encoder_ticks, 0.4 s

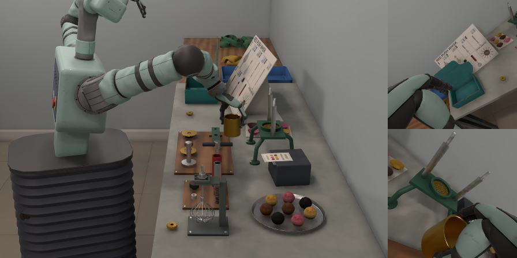R joints 119 62 -107 116 -137 95 -92, 520 -196 121, -1 0 -100, 80 -60 -1, 53, tips 13 7 104, 18 73 105, 3 73 105. L joints -29 99 98 112 160 -136 83, 293 399 390, 0 0 -100, -100 0 0, 81, tips 13 10 103, 18 -89 104, 3 -90 105. Torso joints 209. Base. Camera -89 -1827 827, 26 89 -39, 96 -28 -1
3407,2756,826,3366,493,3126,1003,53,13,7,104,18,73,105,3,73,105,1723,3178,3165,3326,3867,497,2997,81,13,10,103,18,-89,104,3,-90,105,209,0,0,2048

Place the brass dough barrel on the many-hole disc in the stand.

3392,2719,858,3130,578,3003,771,39,13,19,104,17,66,105,3,70,104,1723,3177,3165,3327,3867,496,2997,81,13,10,103,18,-89,104,3,-90,105,209,0,0,2048
